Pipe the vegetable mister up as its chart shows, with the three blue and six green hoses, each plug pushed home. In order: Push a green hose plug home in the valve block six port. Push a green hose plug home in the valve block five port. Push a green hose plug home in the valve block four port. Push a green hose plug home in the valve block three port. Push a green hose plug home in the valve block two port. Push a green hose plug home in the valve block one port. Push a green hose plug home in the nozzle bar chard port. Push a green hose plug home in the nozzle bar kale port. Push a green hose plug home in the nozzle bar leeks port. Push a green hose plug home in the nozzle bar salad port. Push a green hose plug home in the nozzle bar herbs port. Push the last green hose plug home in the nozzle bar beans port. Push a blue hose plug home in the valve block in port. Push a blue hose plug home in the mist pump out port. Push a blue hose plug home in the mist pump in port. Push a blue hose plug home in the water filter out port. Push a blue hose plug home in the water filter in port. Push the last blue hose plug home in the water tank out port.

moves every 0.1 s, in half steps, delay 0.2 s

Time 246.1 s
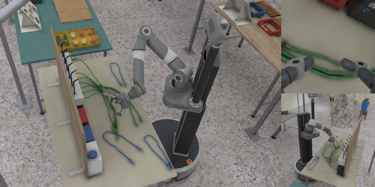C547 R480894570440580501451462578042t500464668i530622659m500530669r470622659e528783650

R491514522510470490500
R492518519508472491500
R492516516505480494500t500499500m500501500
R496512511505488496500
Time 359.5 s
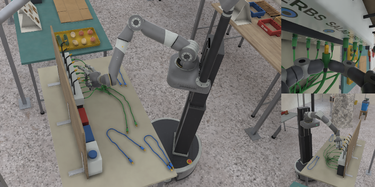C547 R430863609435556551478421557006t500480658i530594676m500509662r470594676e511753632

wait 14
R492500499502506493500
R482500499504512489500
R478502497504514489500t500511494m500481488r500501500
R479500499504512489500m500482489
R483498498
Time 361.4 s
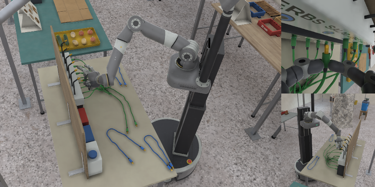C547 R428863609439557555477421557006t500480658i530594676m500509662r470594676e510754630

R488500497500502497500
R490500497
R492498496
R492498496e497510502
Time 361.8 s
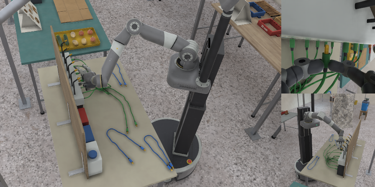C547 R425863609446559560476421557006t500480658i530594676m500509662r470595676e508757626

R493498498
R496498498
R498498494
R500496493
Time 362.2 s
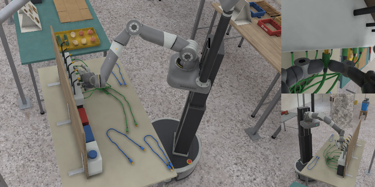C547 R423863608446559560476421557006t500480658i530594676m500509662r470595676e508759626

R500496493t500512493m500479486
R495496494t500514492m500477484
R494498495t500516491m500474481
R491498494t500518489m500471478
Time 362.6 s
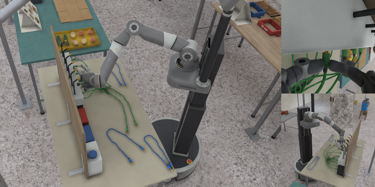C547 R423862607446559560476421557006t500480658i530594676m500510662r470595676e508759625

R488498494t500520488m500469476
Rt500521487m500468474
R495498496
hold
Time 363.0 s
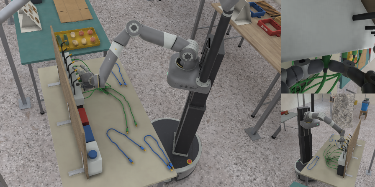C547 R421862607446559560476421557006t500480658i530594676m500510662r470595676e507759624

hold
R498498497t500511494m500482489
Rt500499500m500499500
R500498497t500498500m500501500
R499498498500498503500t500497500m500503500
R498502501497488510500t500497499m500504499
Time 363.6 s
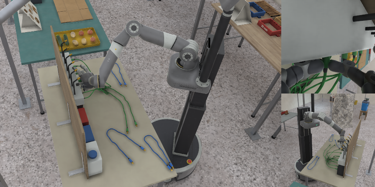C547 R421862606446559560476421557006t500480659i530594676m500510662r470595676e507759624

R499504506495478516500t500493500i500509496m500511499r500509496
R500504507492474519500t500495500i500519490m500508499r500517491
R499504506490474520500t500499500i500520489m500505499r500520488
R500506503490472523500t500504499i500517488r500519487e514502555
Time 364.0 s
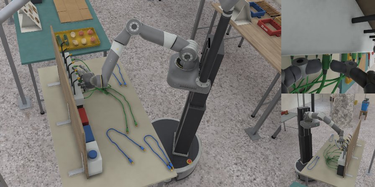C547 R421863606437556554477421556016t500476658i530596676m500515661r470597676e509757628

R500506503490474520500t500505500i500512490r500513490
R502504503494484512500i500509493r500508493
Rt500502500i500506495r500503497
hold
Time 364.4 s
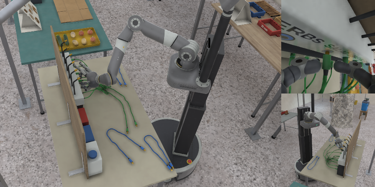C547 R420863607420549536478421557020t500476658i530618662m500520660r470621661e511757638

Rt500500499i500501499m500495500r500505495
Rt500499500
Rm500495500
Rm500494500
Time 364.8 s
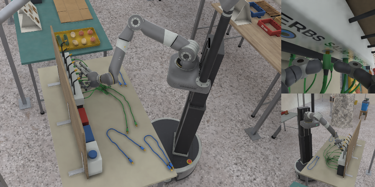C547 R420864607419547534478421557018t500478658i530624657m500519660r470620661e512757639

Rm500495500
Rm500494500
Rt500508496i500497503m500490493r500504497
Rt500515492i500493506m500480485r500501500
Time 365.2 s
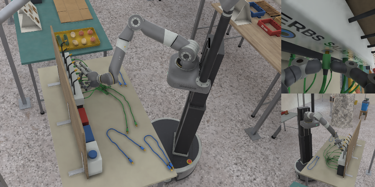C547 R420863607419547534478421557013t500477658i530624657m500513661r470619662e512757639

Rt500521488i500493506m500473478r500496503
Rt500519489i500492506m500474480r500491507
Rt500519490i500492506m500472480r500492506
Ri500492506r500495503
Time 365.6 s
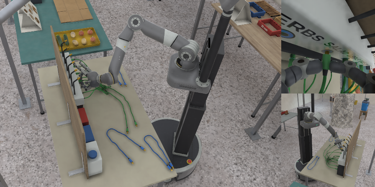C547 R420864607419547534478421557008t500480657i530618662m500511659r470617664e512757639

R499498498i500492505r500498501
R496498498i500492505m500471479
R492498496i500492505r500503498
R490498493i500492505
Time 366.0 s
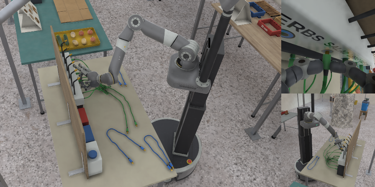C547 R420864607419547534478421557007t500480657i530610669m500511660r470605672e512757639

R487498493
R484498492
R480498490
R479498489
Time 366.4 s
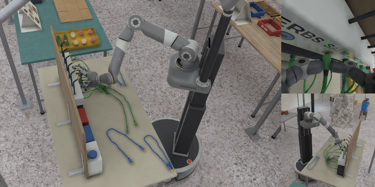C547 R420864607419548534478421557007t500480656i530600674m500511659r470604673e511758639

R479498489
R483498491
hold
hold
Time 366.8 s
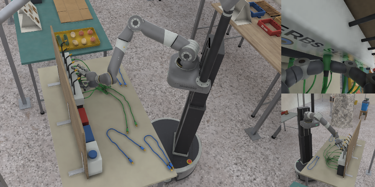C547 R418864606419548534478421557007t500481656i530599675m500511659r470605672e511758638

R495498494
R504498499
R504498499
R503498498500500500500
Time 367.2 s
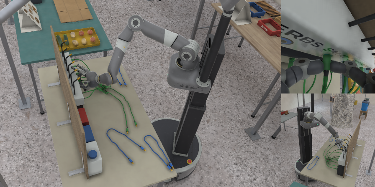C547 R418863606419547534478421557007t500481656i530599675m500511659r470605672e511758638

hold
hold
Rt500510495m500484490r500502499
Rt500499500m500499500r500501500
